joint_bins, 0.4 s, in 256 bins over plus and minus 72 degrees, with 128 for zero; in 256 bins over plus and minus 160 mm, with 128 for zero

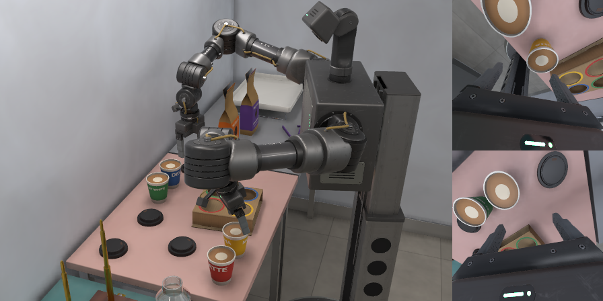R joints 106 30 -117 105 -69 9 16, 516 -240 158, 0 -1 -100, -54 -84 1, 98. L joints 101 35 -109 135 -65 12 34, 330 187 155, -27 -13 -96, 43 -90 0, 98. Torso joints 734. Base. Camera 301 1450 1058, 5 -88 -47, -100 -5 1

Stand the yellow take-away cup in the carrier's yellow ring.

128 128 128 128 128 128 128 227 128 128 128 128 128 128 128 227 128 129 128 119
